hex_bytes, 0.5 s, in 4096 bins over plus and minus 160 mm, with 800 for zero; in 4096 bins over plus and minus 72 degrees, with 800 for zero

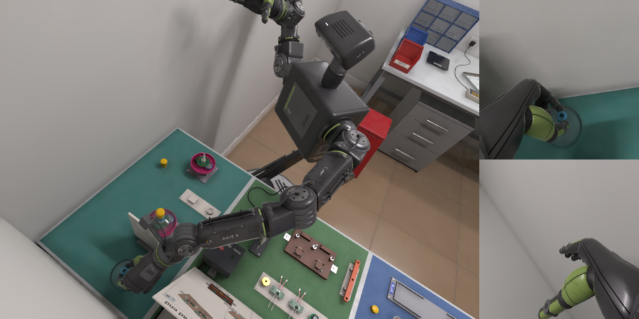R 79 288 728, -40 -5 -92, -82 -43 38, 96, tips 15 -12 123, 21 106 124, 4 106 125, -13 107 122, -28 104 102. L -166 803 186, -52 82 24, 42 0 91, 6, tips 15 -32 124, 15 -62 125, 7 -43 70, -10 -40 62, -21 -39 56. Base. Camera 856, 15 79 60, 98 -19 0

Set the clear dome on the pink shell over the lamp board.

8008008008008008000008008008008008008008008008008008008008008008008DB8036BD7E57FE820FFF8008008008008008008017FE7D88017F57E67F97F07DD800800800
